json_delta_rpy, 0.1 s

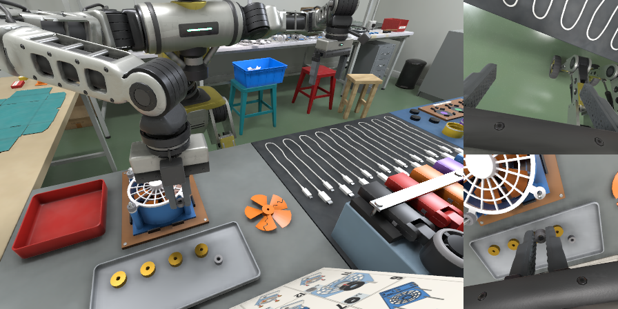R 500 -211 911, 1 0 -100, 23 97 0, 14. L 266 381 972, 0 0 -100, 0 -100 0, 110. Base. Camera 789 -259 1223, -70 38 -60, 47 88 0

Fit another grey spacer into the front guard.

{"right": {"position": {"x": -23.9, "y": 5.0, "z": 2.5}, "grip": 0.00}}
